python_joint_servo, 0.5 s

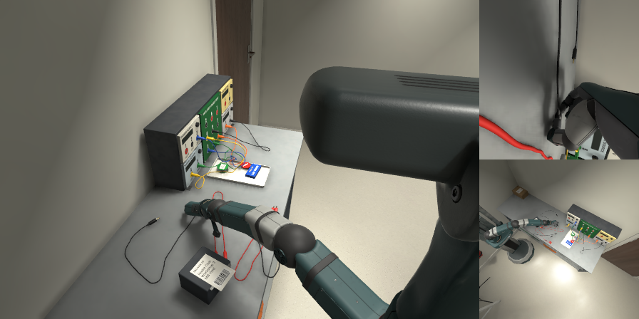R joints -53 74 47 2 -61, 580 660 2, 73 10 -68, -13 99 0, 5, tips 17 32 106, 18 61 108, 7 43 74. Torso joints 620. Base. Camera -193 271 857, 78 23 -58, 28 -96 0
arm.servo_j([-0.930, 1.286, 0.818, 0.041, -1.060])
arm.gripper.move(0.005)
arm.move_thumb(0.017, 0.032, 0.106)
arm.move_index(0.018, 0.061, 0.108)
arm.move_middle(0.007, 0.043, 0.074)
torso.move(0.620)
base.move(0.000, 0.000, 0.000)

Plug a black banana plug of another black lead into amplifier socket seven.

arm.servo_j([-0.929, 1.292, 0.813, 0.044, -1.061])
arm.gripper.move(0.000)
arm.move_thumb(0.018, 0.037, 0.104)
arm.move_index(0.019, 0.054, 0.106)
arm.move_middle(0.007, 0.044, 0.073)
